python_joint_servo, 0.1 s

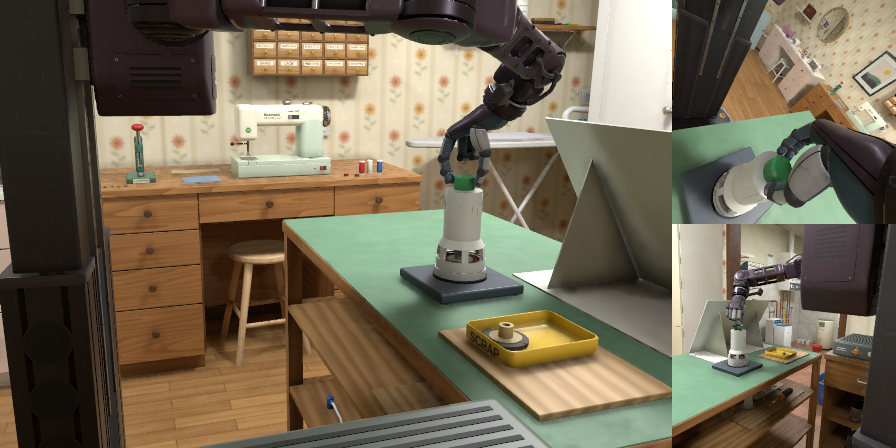R joints 89 29 -104 71 132 -75 -93, 496 -69 177, 0 0 -100, -57 82 0, 35, tips 13 16 104, 20 63 105, 6 63 105, -9 34 55, -18 32 50. Torso joints 768. Base. Camera 93 -977 334, 21 95 -23, 98 -21 0
arm.servo_j([1.553, 0.508, -1.813, 1.246, 2.301, -1.304, -1.619])
arm.gripper.move(0.035)
arm.move_thumb(0.013, 0.016, 0.104)
arm.move_index(0.020, 0.063, 0.105)
arm.move_middle(0.006, 0.063, 0.105)
arm.move_ring(-0.009, 0.034, 0.055)
arm.move_little(-0.018, 0.032, 0.050)
torso.move(0.768)
base.move(0.000, 0.000, 0.000)

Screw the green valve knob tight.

arm.servo_j([1.553, 0.506, -1.814, 1.246, 2.299, -1.303, -1.616])
arm.gripper.move(0.030)
arm.move_thumb(0.013, 0.020, 0.104)
arm.move_index(0.020, 0.058, 0.105)
arm.move_middle(0.006, 0.058, 0.105)
